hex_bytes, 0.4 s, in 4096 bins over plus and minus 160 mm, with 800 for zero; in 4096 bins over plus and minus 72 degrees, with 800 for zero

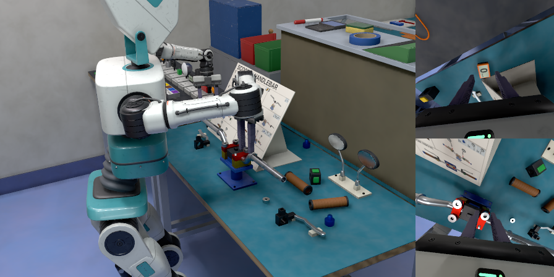R 104 784 1631, 0 100 0, 66 0 -76, 34. L -34 856 2215, 3 97 -26, 99 1 12, 62. Base. Camera 930, -2 41 91, 100 5 0

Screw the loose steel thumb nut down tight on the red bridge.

8018077FF8027F8555FF780080080080080080084A800800800
